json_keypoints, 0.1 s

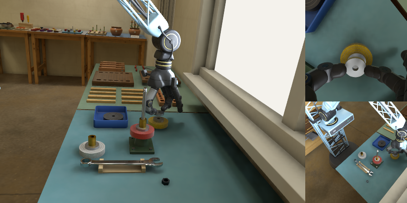R 778 162 64, 0 0 -100, 76 64 0, 32, tips 0 -30 159, 30 99 175, 0 25 160, -30 99 175. Camera 617 -749 441, 14 93 -34, 99 -12 8
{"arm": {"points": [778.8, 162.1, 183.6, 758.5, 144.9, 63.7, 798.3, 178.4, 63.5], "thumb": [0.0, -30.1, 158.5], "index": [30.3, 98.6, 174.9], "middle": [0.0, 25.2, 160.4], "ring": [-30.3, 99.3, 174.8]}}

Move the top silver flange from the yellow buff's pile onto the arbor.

{"arm": {"points": [775.2, 157.5, 222.4, 760.4, 144.9, 102.5, 789.1, 169.1, 102.3], "thumb": [0.0, -21.0, 154.3], "index": [30.3, 96.6, 175.9], "middle": [0.0, 10.6, 154.0], "ring": [-30.3, 98.3, 175.4]}}
